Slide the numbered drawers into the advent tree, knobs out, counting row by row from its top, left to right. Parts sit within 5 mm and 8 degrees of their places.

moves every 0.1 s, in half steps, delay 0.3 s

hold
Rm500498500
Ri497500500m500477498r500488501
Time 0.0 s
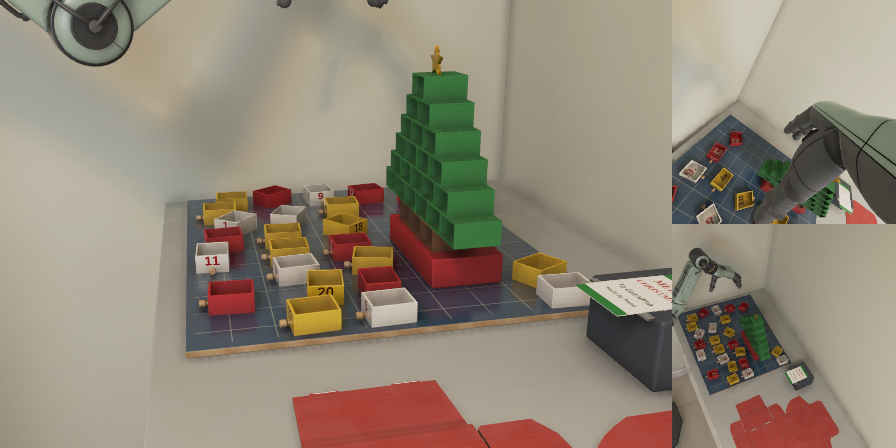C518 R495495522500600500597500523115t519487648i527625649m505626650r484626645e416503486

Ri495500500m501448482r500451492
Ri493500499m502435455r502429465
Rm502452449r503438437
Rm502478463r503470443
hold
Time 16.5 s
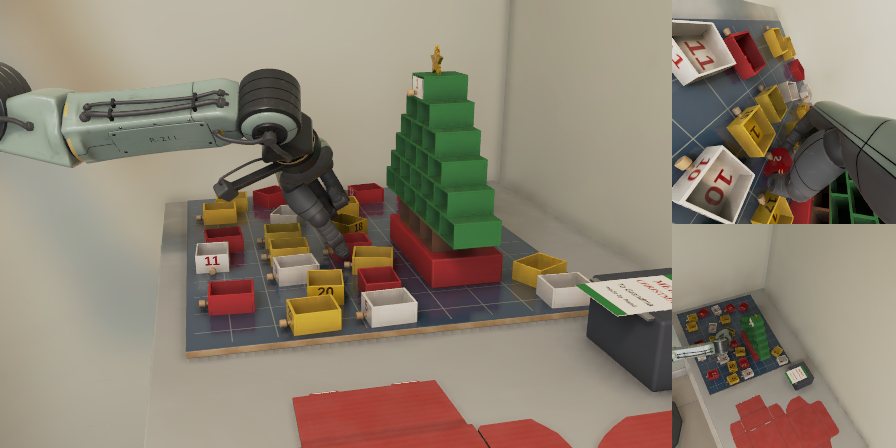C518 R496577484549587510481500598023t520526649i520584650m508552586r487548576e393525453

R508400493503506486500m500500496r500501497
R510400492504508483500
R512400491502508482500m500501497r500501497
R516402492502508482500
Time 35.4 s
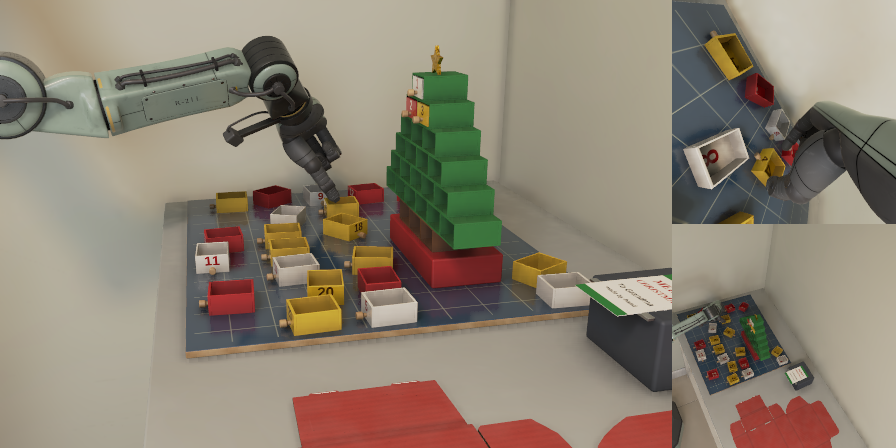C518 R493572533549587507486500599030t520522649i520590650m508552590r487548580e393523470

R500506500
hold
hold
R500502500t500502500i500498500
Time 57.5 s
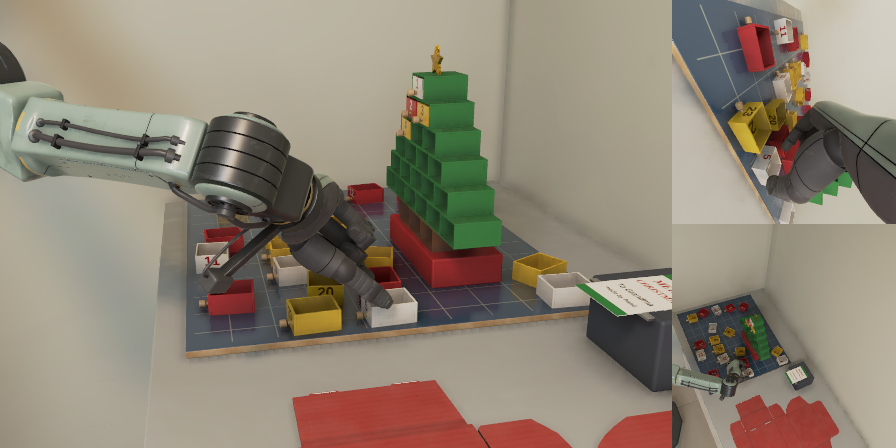C518 R506573432569571516477500597028t520523649i520589650m508552590r487548579e401517431

hold
hold
hold
Rt500503500i500497500
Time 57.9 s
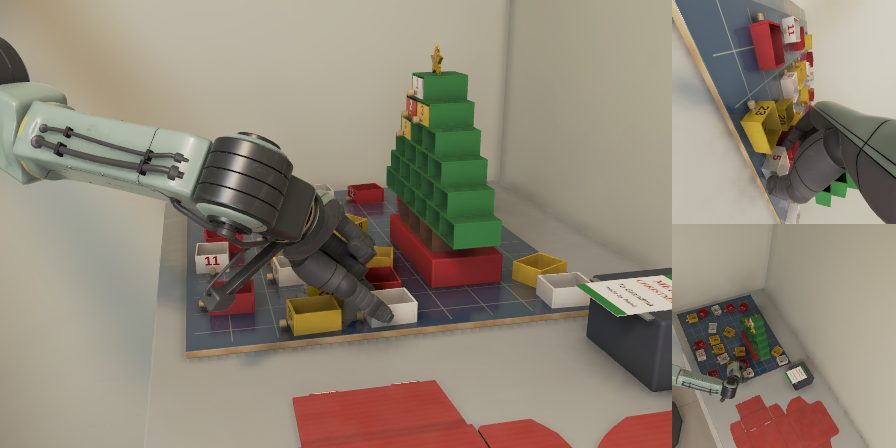C518 R506577432569571517477500597028t520523649i520589650m508552590r487548579e402516430

R500502500t499505500i500495500
hold
Rt500499500i500499500
Rt500502499i500497499m500500499
Rt501507499i501493499m500500497r500500497
Rt501511498i501490498m500500496r500500496
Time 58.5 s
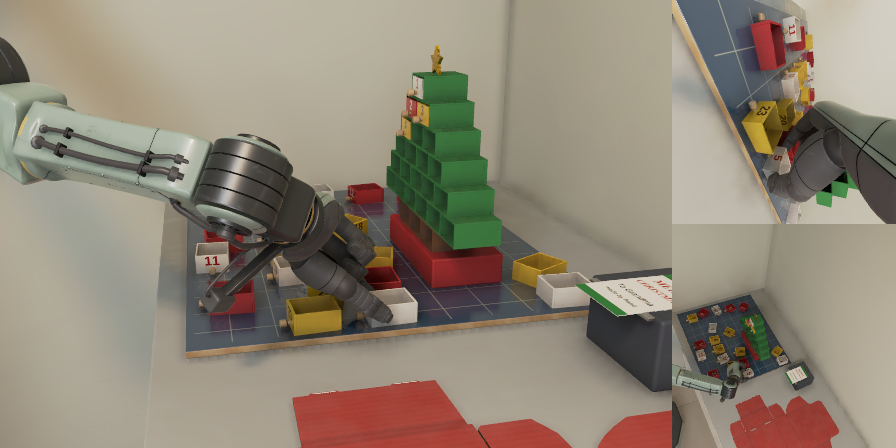C518 R506577432569571517477500597024t520526649i520587650m508552589r487548579e402516430

R500496500m500500496
R498476501m500500496r500500497
R500454504m500500496r500500497
R499440524500502496500i501491499m500500496r500500497
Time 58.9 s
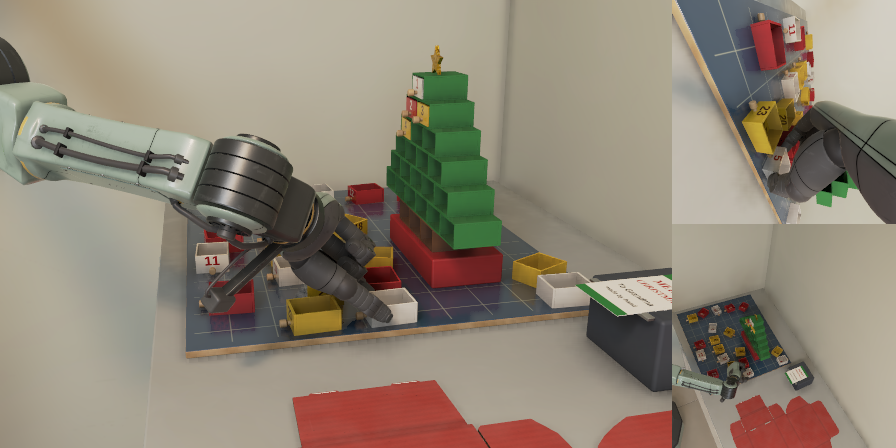C518 R506577432569571517477500597023t520527648i520585650m508552586r487548576e402516430

R495434547502506493500m500500496r500501497
R490436568503508490500m500500496r500501497
R490436584503508486500
R489438591503508486500i501490498m500501497r500501497
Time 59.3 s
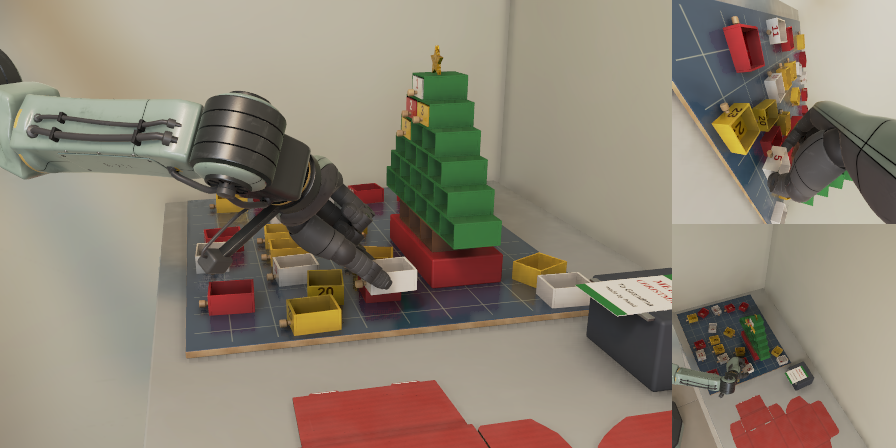C518 R506567435570569516478500598022t520527648i520585650m508552581r487548573e399518432

R489440592503510486500
R493442591504510483500
R495444590502508484500m500501499r500502499
R502450581502506488500
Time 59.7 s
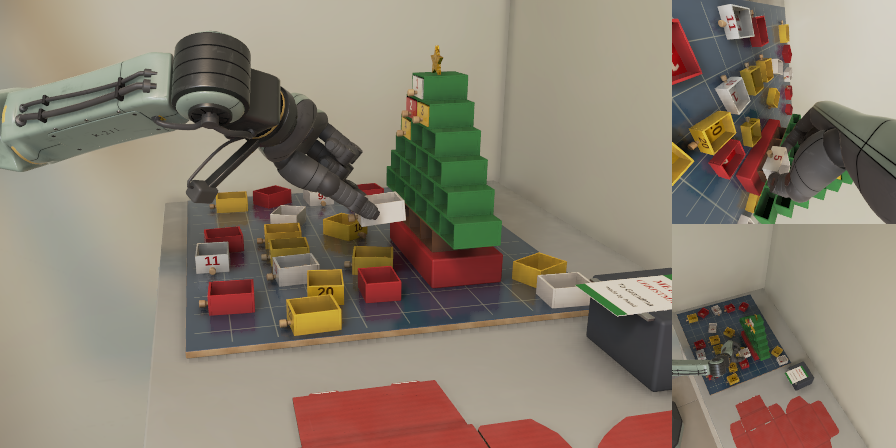C518 R504552453577563511485501599023t520527648i520585650m508553577r487550569e388525442

R511460567503504490500
R518478540
R519494516
R513500501
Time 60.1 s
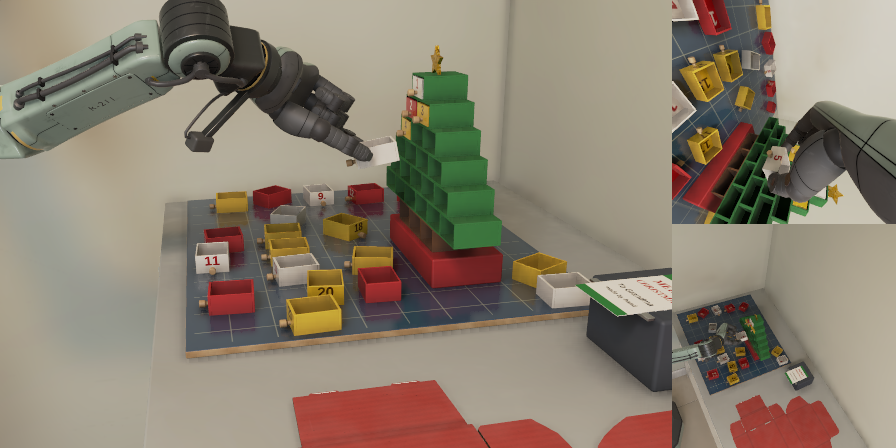C518 R503540472583555507491500600023t520527648i520585650m508554576r487552568e381529450

R504500499
hold
hold
hold
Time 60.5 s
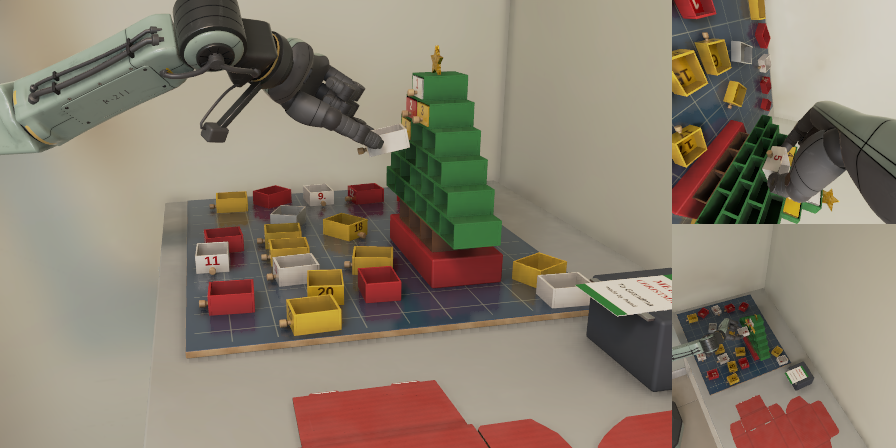C518 R507538475584554507492500600023t520527648i520585650m508554576r487552568e383528451

R500500500
Re502510499
R500498500e506518500
Re508524499
Re510528498
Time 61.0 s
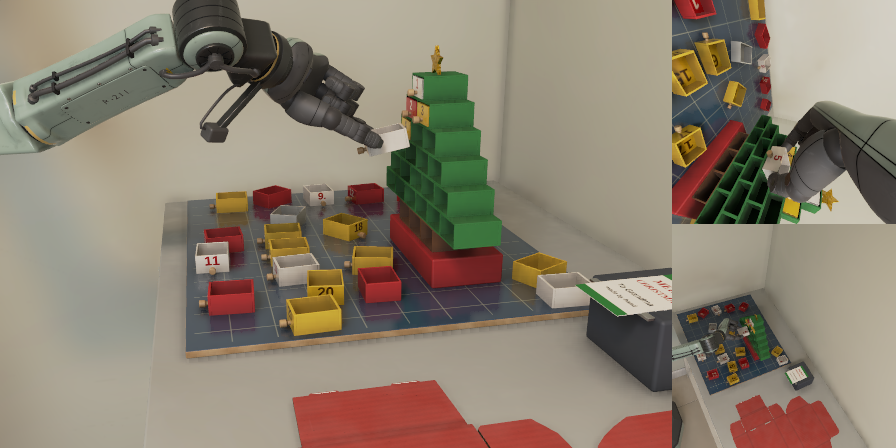C518 R507538475584553507491500600023t520527648i520585650m508554576r487552568e383528451

Re512530497
Re512532497
Re514534499
Re514534499
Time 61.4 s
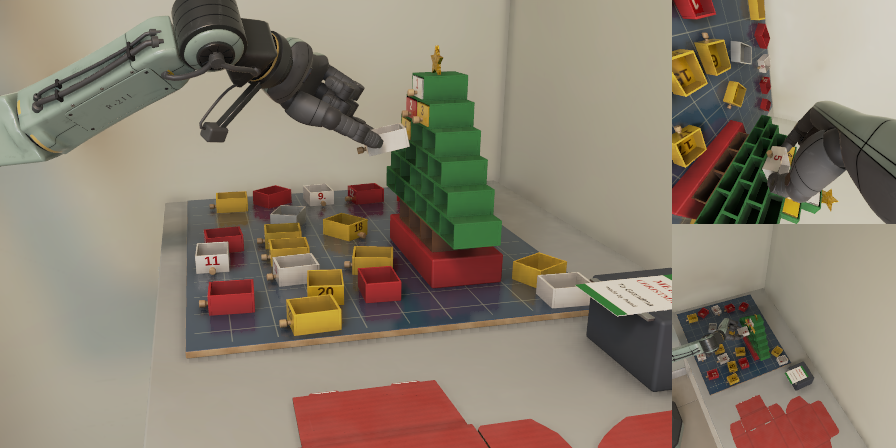C518 R507538475584553507491500600023t520527648i520585650m508554576r487552568e384533451

Re516532498
Re514530499
Re512526497
R500500500e510520498
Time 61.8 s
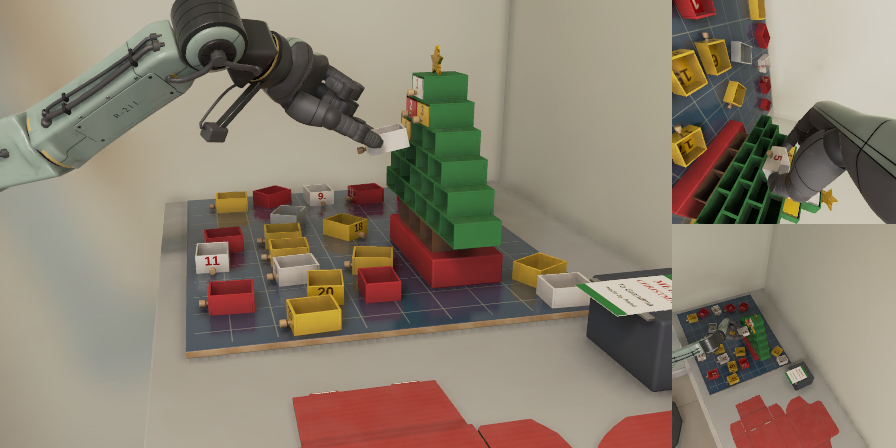C518 R507538475584553507492500600023t520527648i520585650m508554576r487552568e387541451

Re506514500
R500502500
hold
hold
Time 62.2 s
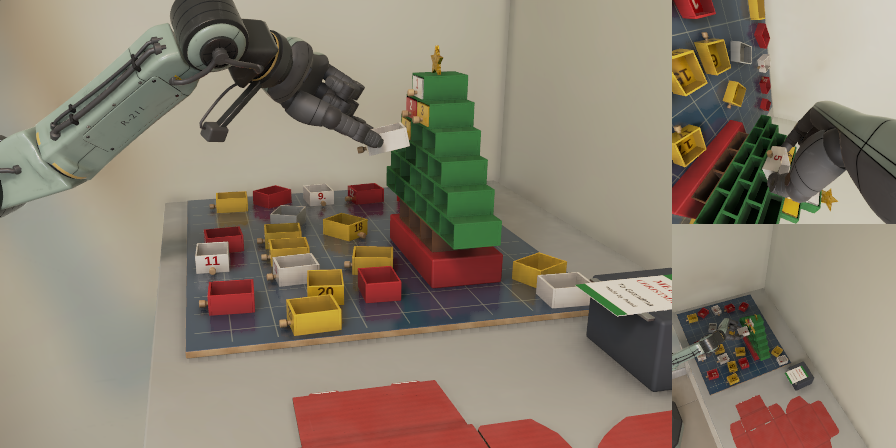C518 R507538475584553507491500600023t520527648i520585650m508554576r487552568e390546450

hold
R508500499
R517498500
R515498500
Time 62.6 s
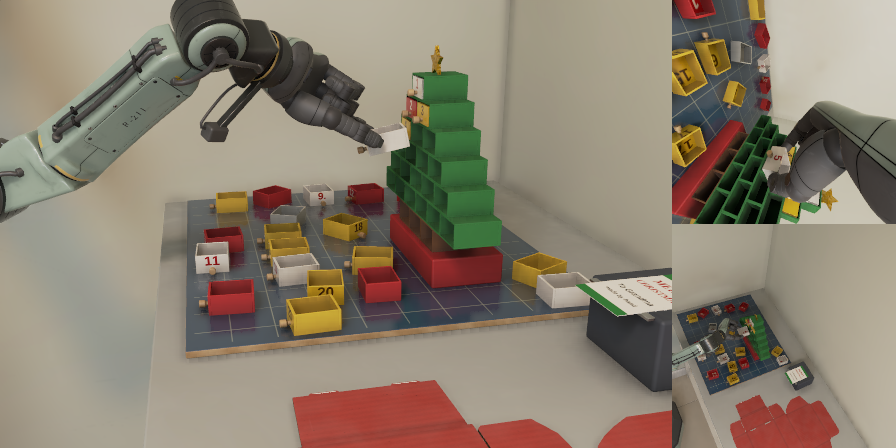C518 R507538475584553507491500600023t520527648i520585650m508554576r487552568e391547450

R510498503
R504506505
R501510508499500503500
R505506507500500504500
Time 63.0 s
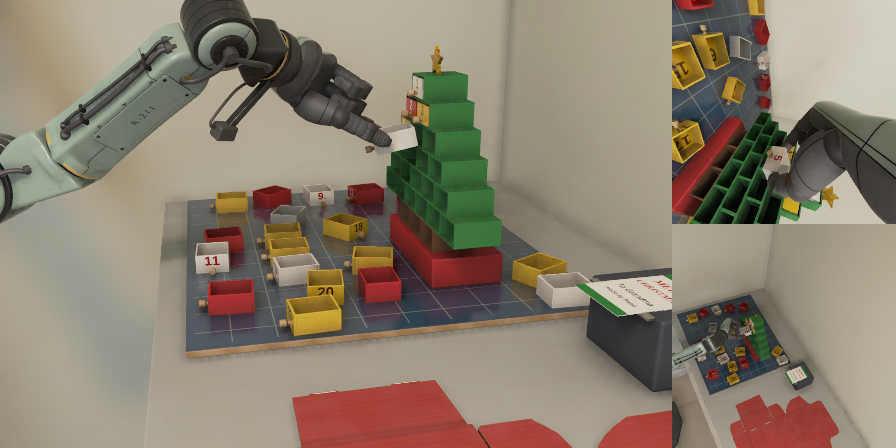C518 R510538475584553507491500600023t520527648i520585650m508554576r487552568e393546450

R513496501500498506500
R523488497498492516500
R530482495497486525500
R535484495497486525500
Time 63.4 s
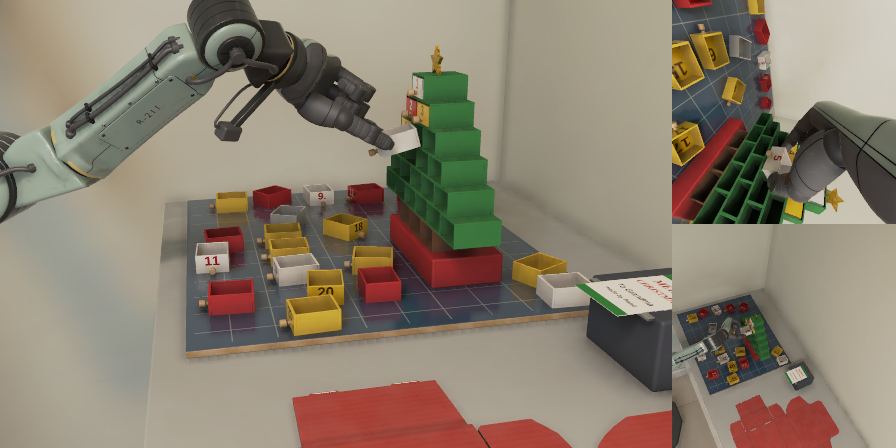C518 R510539476583555507491500600023t520527648i520585650m508554576r487552568e394546451

R532490498497488519500
R518494502
hold
hold
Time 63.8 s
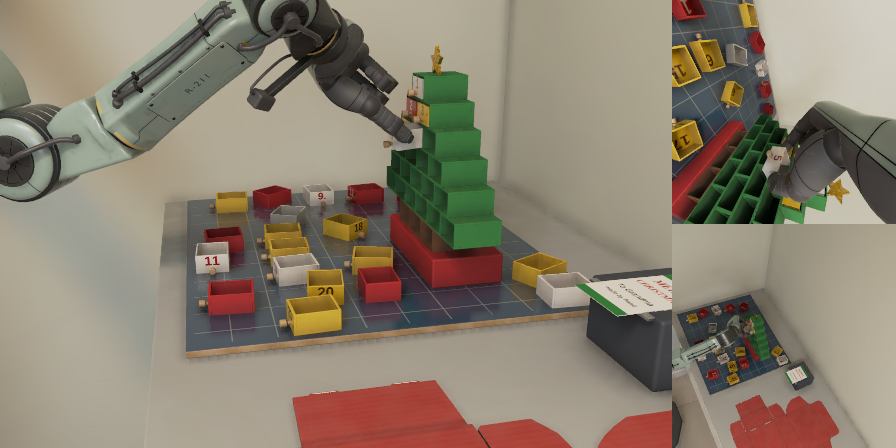C518 R517536476572568513482500598023t520527648i520585650m508554576r487552568e409537448

R500500500
R502502499501500502500t500507499i501493499
Rt500502500i500498500
R500500500t500499500i500501500
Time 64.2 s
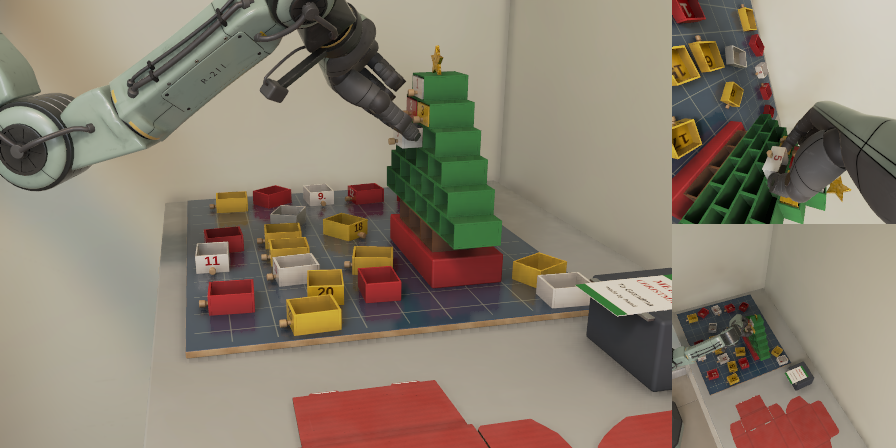C518 R518536476570570514480500598023t520527648i520585650m508554576r487552568e413534448

hold
Rt500499500i500501500
Rt500499500i500501500
Rt500498500i500502500
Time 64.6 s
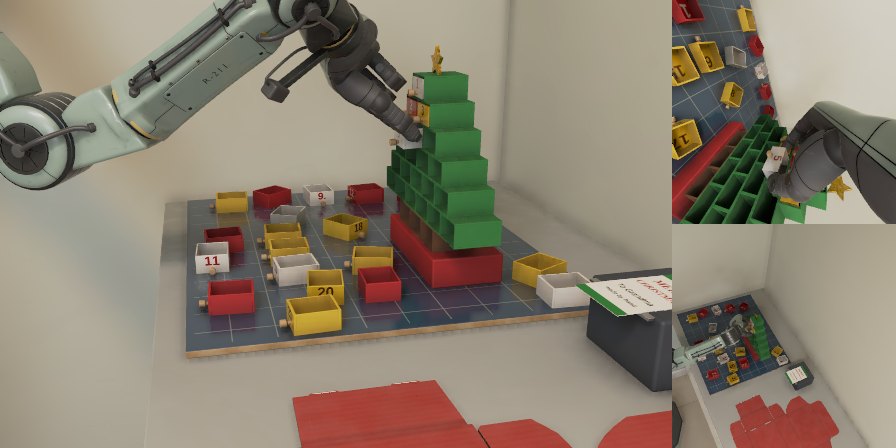C518 R518536476570570514480500598025t520526648i519586650m508554576r487552568e413534448

Rt500498500i500502500
Ri500502500m500499502r500499502
Rm500499507r500498506
R496500500m500498509r500497508
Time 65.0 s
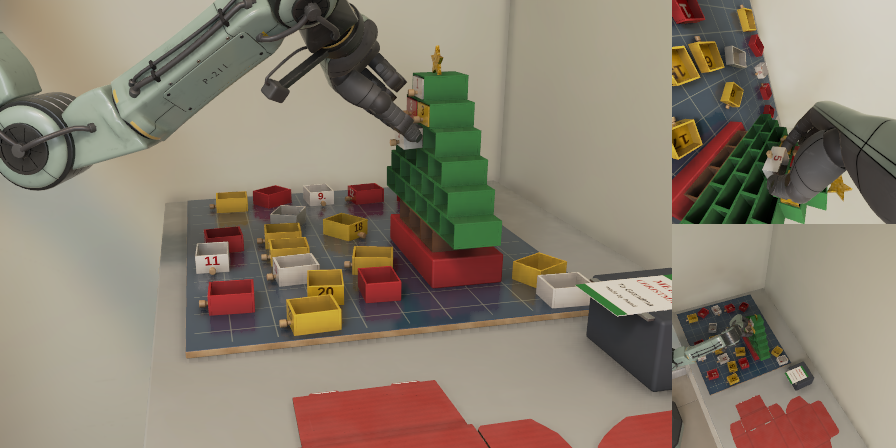C518 R518536476570570514480500598027t520524648i519587650m508554576r487552568e413534448

R480500497m500499509r500498508
R464500495m500500507r500499506
R460510507
R464518523499500503500
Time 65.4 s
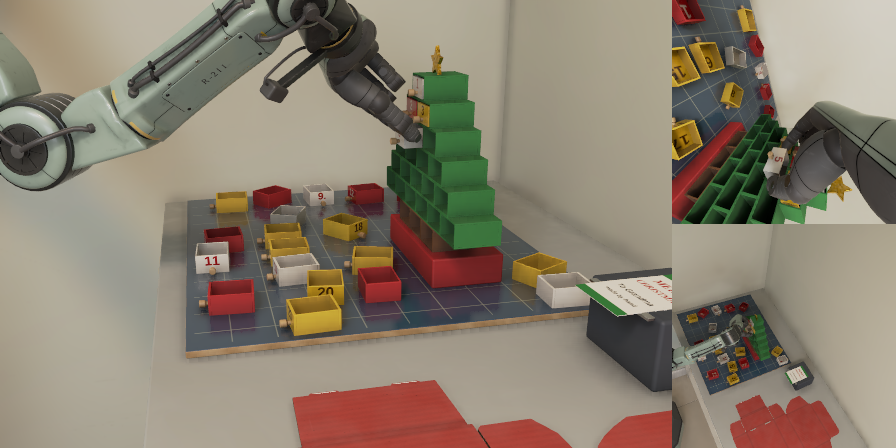C518 R517536476570570514480500598028t519523648i519589650m508552583r487549574e413534448

R477518535r500500501
R494512539m500500501
R510504526
R522498513
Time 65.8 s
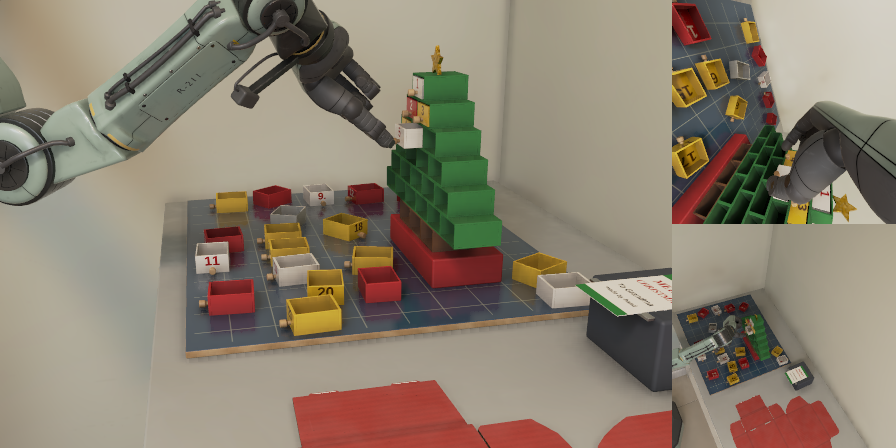C518 R509539479569571514480500598029t519523648i519590650m508552589r487549579e407539449

R526496505
R523498504
R514500503
R509498501
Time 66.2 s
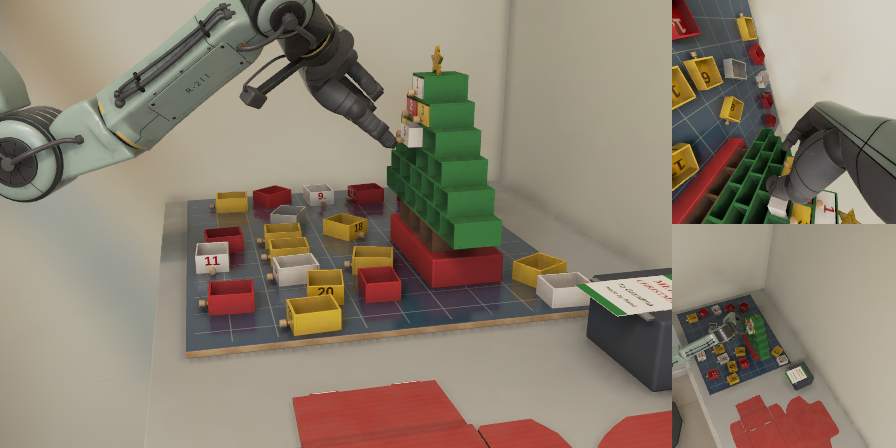C518 R512539484569571514480500598029t520523648i519590650m508552589r487549579e407538452

R504498500
hold
hold
R481500497
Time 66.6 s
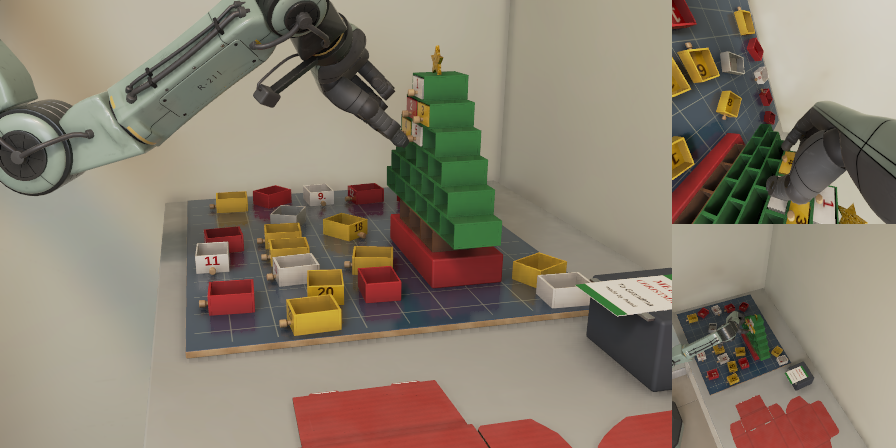C518 R515539484569571514480500598029t520522648i519590650m508552589r487549579e410536452

R462502496
R443516503500502500500
R432530514500504500500
R425542523500504500500
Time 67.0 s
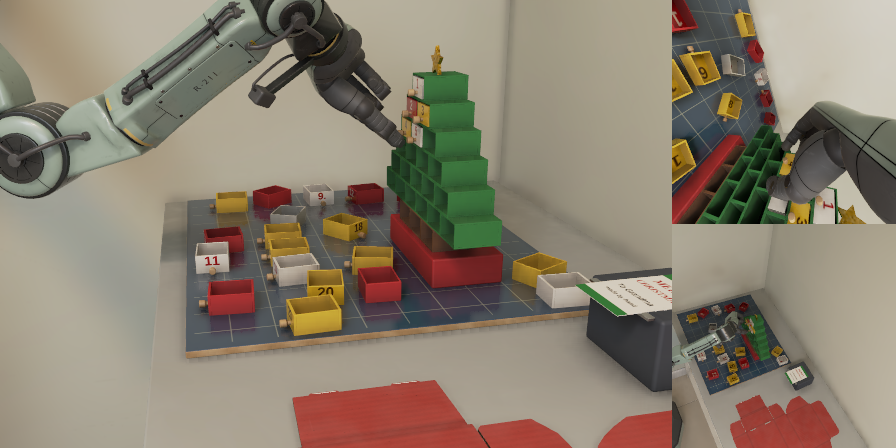C518 R512539484569571514480500598029t520522648i519590650m508552589r487549579e409537452

R423550528500504500500
R422554531500504500500
R422554531500504500500
R422554531500504500500
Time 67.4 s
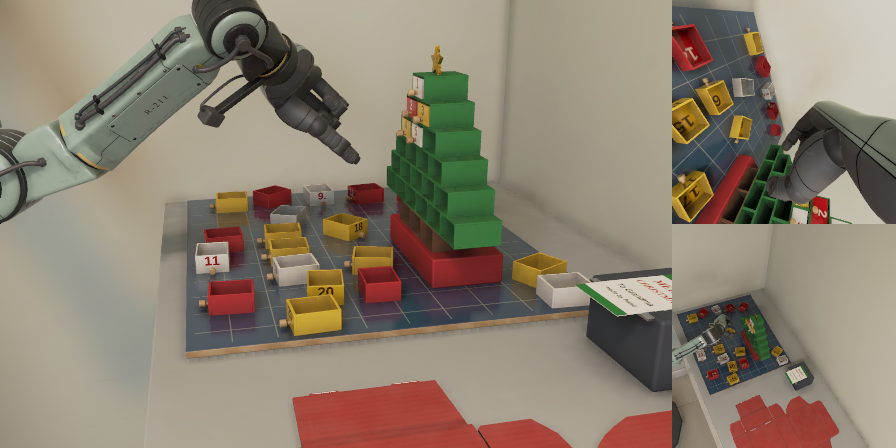C518 R497547487570571512483500599029t520522648i519590650m508552589r487549579e395545453

R426554529500504500500
R436554528500504500500
R451550522
R472538511
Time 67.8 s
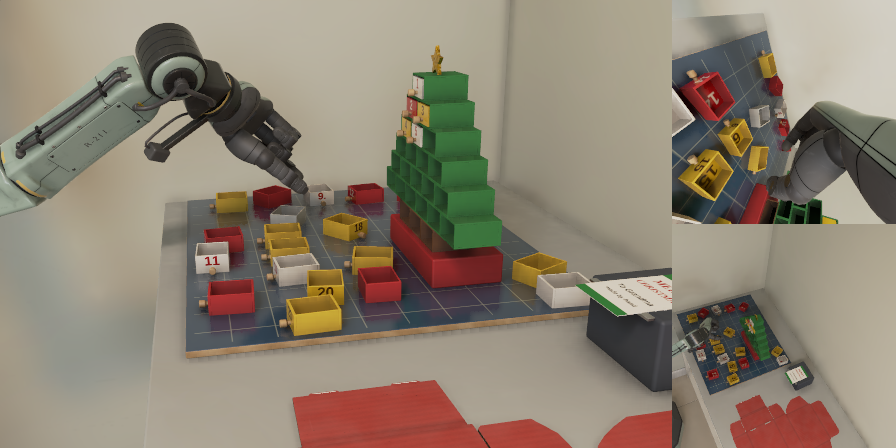C518 R482557493570571510486500599029t520522648i519590650m508552589r487549579e373553456

R491524504
R500510500
hold
hold
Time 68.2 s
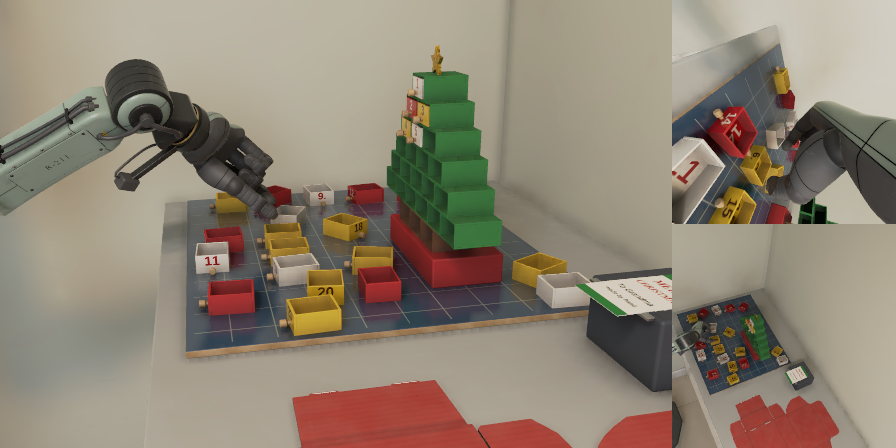C518 R470568498570571508488500599029t520522648i519590650m508552589r487549579e358555456

R499516498
R499532496
R499534498
R500528500
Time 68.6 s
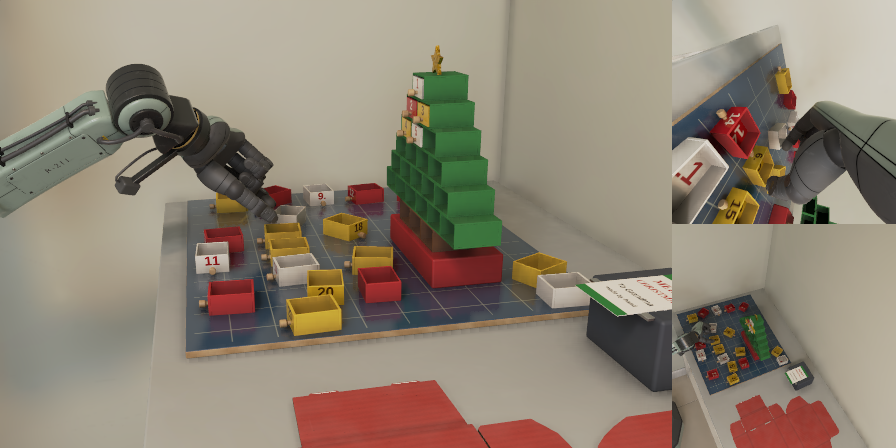C518 R470569498570570508488500599029t520522648i519590650m508552589r487549579e357555456

R500522500
R500512500
R500506500
hold
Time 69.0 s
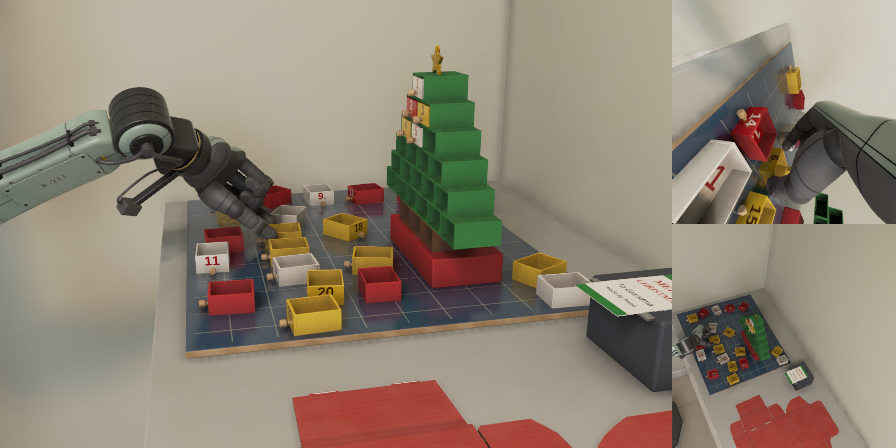C518 R470576497570571508488500599029t520522648i519590650m508552589r487549579e355555456

hold
hold
Rt500503500i500496500
R500502500t500505500i500494500
hold
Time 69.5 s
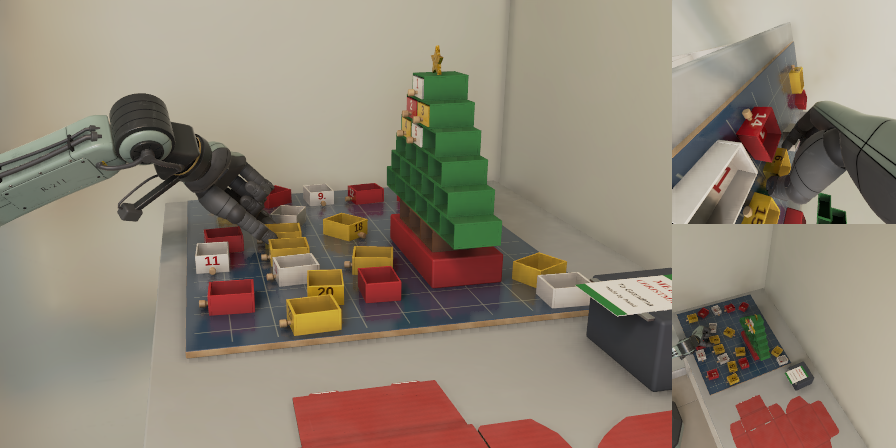C518 R470578497570571508488500599029t520522648i519590650m508552589r487549579e355555456

Rt500504500i501494500
Rt500502500i500496499
Rt500506499i501492498m500500497r500500497
Rt501510498i501489497m500499496
R500496500i501490498r500500496
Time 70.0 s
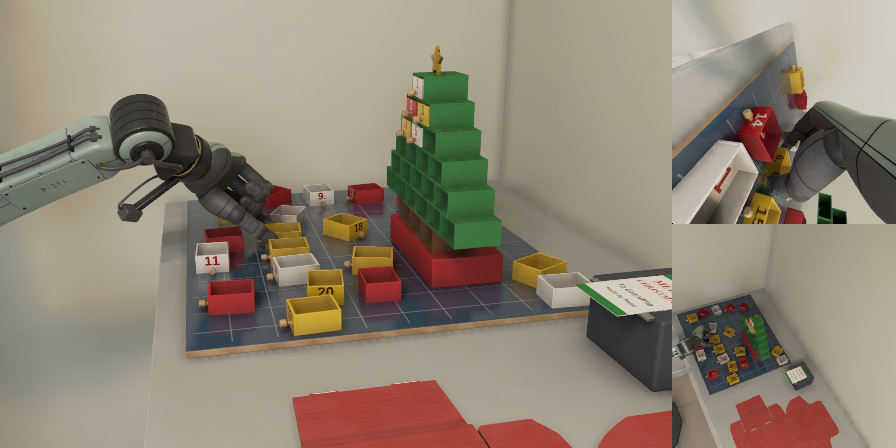C518 R470578497570571508488500599024t520526649i519586650m508552589r487549579e355555456

R500480500t501511498m500500496r500500497
R501460497m500500496r500500497
R512446487501500497500m500500496r500500497
R528440472500502496500m500500496r500500497
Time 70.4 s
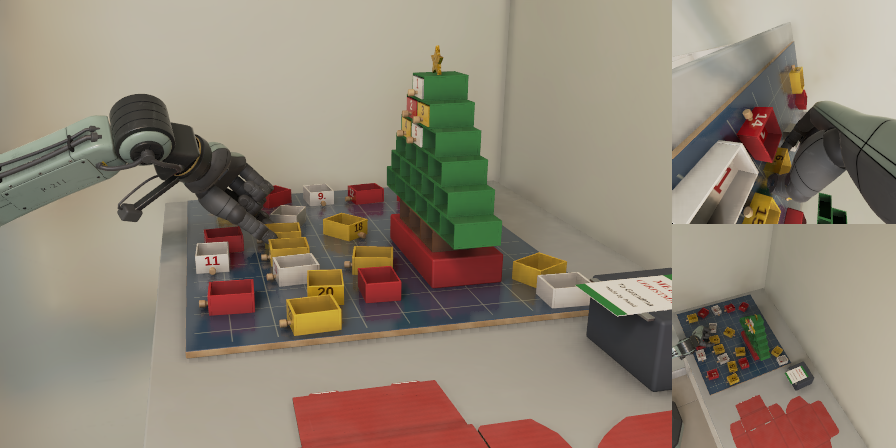C518 R470578497570571508488500599023t520526649i520584650m508552586r487549576e355555456

R542442455500502494500m500500496r500501497
R553444444501500491500
R557446439502500488500m500501497r500501497
R559448438502502488500
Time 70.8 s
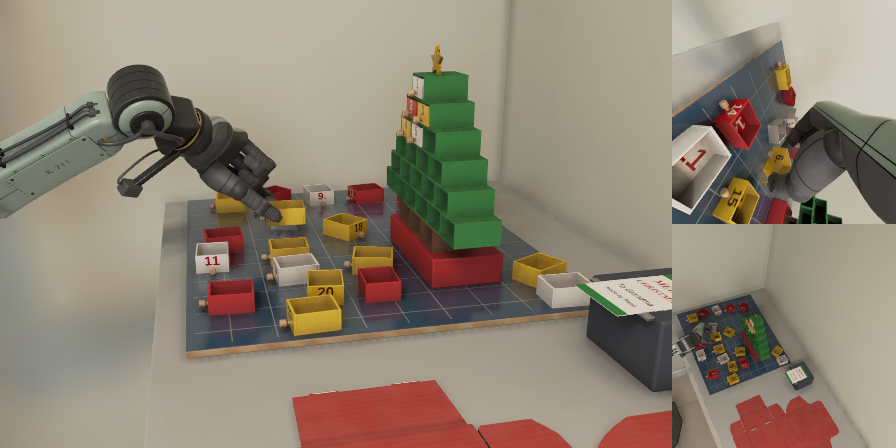C518 R472568495571570509488500599022t520526648i520584650m508552582r487549573e360555456

R559450438500502489500
R561452437499500487500i501490498m500501498r500501498
R562454439500500489500
R563454441500502489500
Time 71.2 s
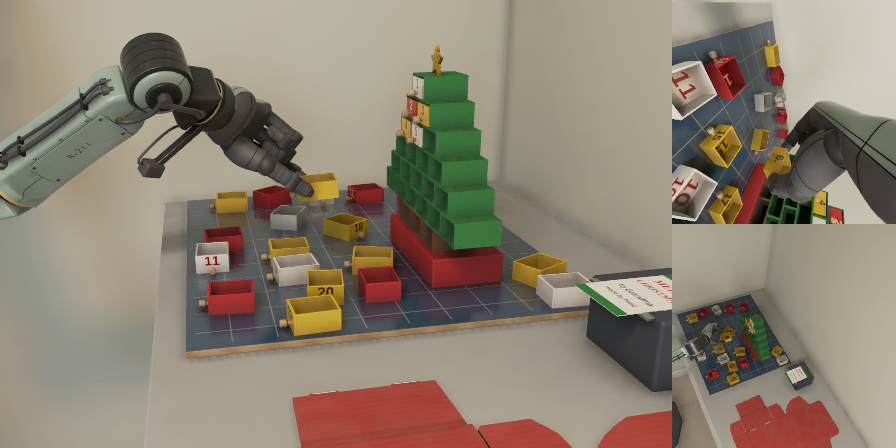C518 R486554481577563509489499599023t520526648i520584650m508553577r487550569e372553453

R560460450501502491500
R554468463500502494500
R540482482
R525494499
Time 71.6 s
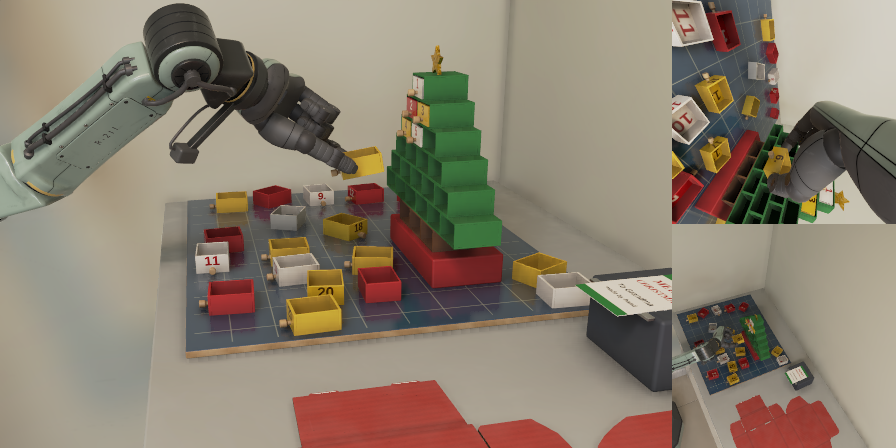C518 R500543467582557509489500599023t520526648i520584650m508554575r487551567e386549448

R510500504
hold
R500500500
hold
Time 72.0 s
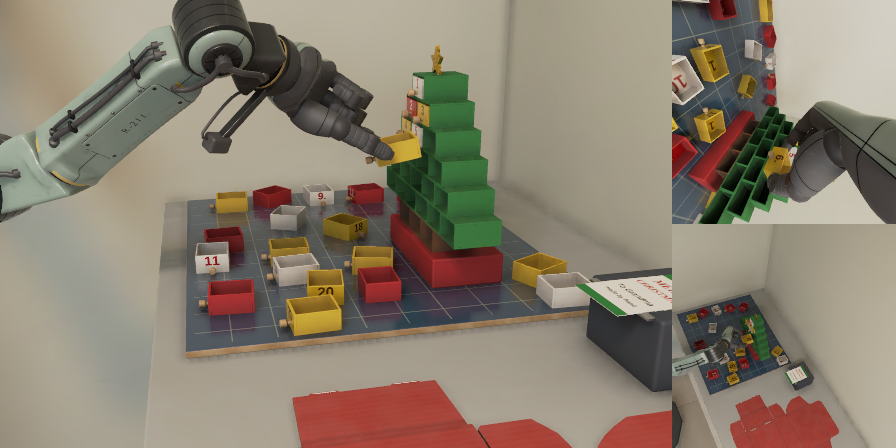C518 R509539462583555509490500599023t520526648i520584650m508554575r487551567e395545445

R501500502501500497500
R508496503
R515492505
R515494505
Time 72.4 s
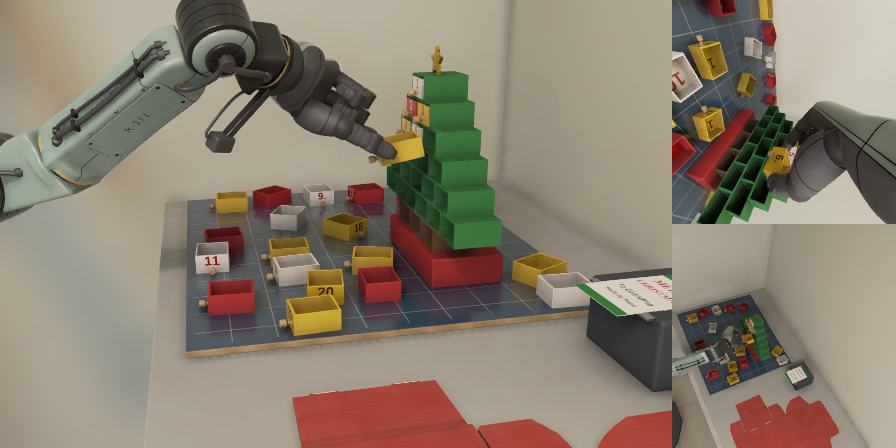C518 R510539463584554508490500599023t520526648i520584650m508554575r487551567e395545445

R510500503500498500500
R504504505
R503508507501500502500
R506504504500500504500
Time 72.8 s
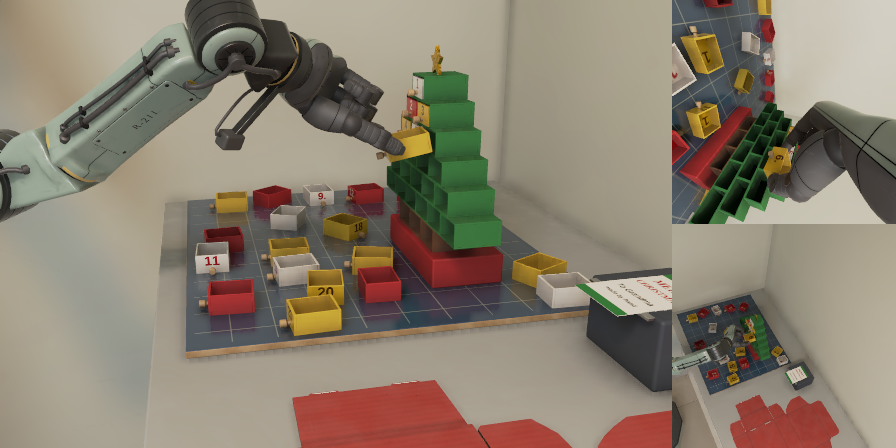C518 R513538464584553509490500599023t520526648i520584650m508554575r487551567e397544445

R512496502498498507500
R522488500498492516500
R529484497498486522500
R533486498498486522500
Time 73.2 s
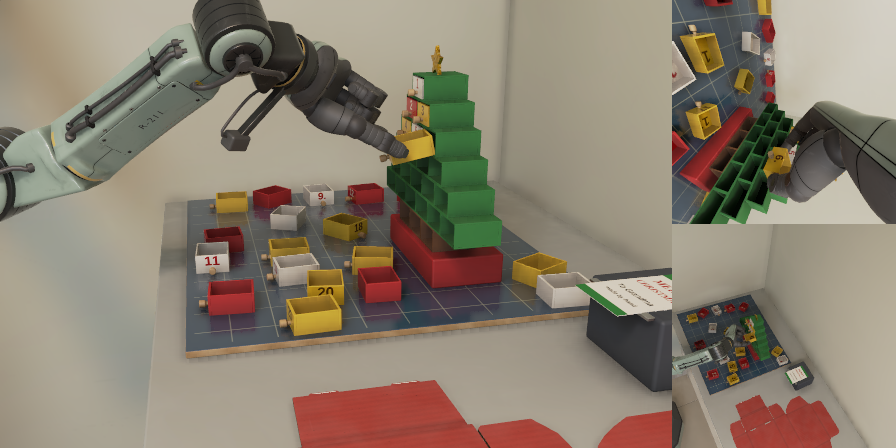C518 R513539464583555509489500599023t520526648i520584650m508554575r487551567e398543445

R530490499497488519500
R515494500498492512500
R503496501
hold
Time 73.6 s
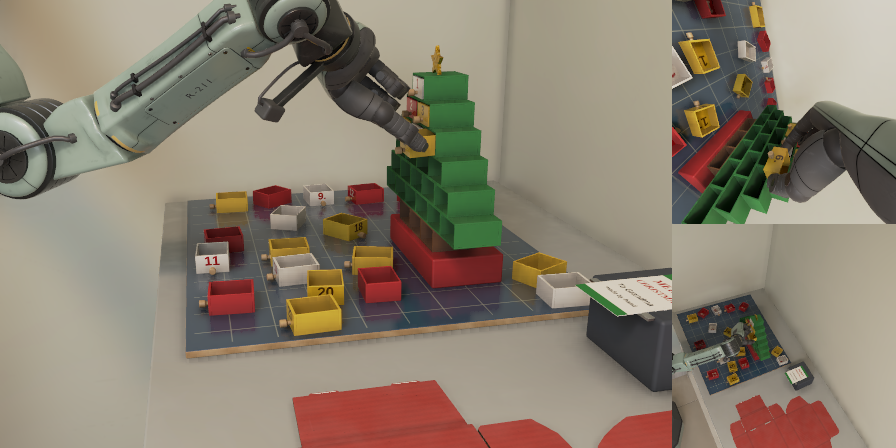C518 R519537464574566515481500598023t520526648i520584650m508554575r487551567e411535442

hold
Rt501508499i501493499r500501500
Rt500503500i500498500r500501500
Rt500499500i500501500r500499500
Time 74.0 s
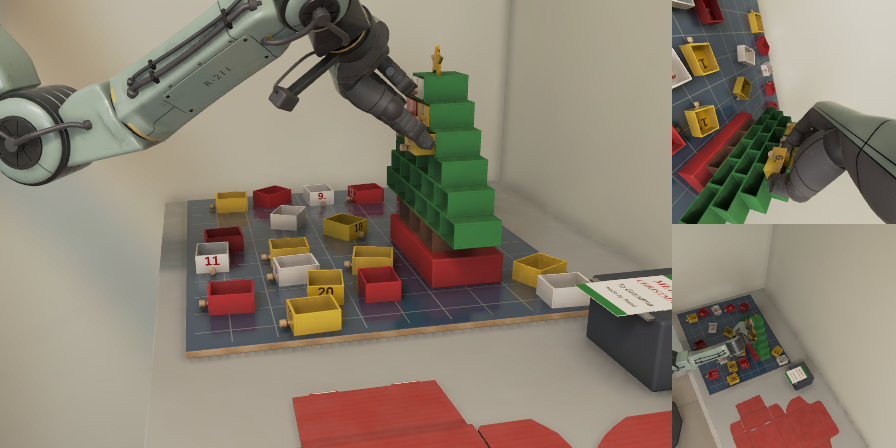C518 R521536464570569516478499597023t520526648i520584650m508554575r487551567e416531442

Rr500499500
Rt500499500i500501500
Rt500499500
Rt500498500i500502500
Rt500498500
